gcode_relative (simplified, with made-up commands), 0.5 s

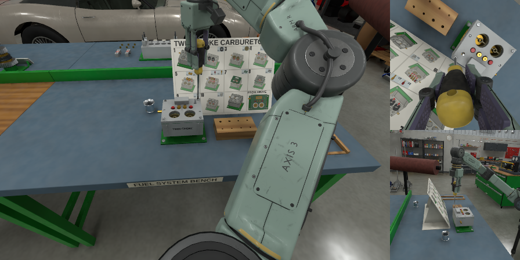R 752 122 1119, 0 0 -100, -77 64 0, 30. Base. Head 13 45. Camera 235 18 1334, 69 15 -70, 22 -98 0

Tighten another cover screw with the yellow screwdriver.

G91 G1 X0.1 Y-1.7 Z-0.2 A-0.1 B0.2 C-39.5 S22.4
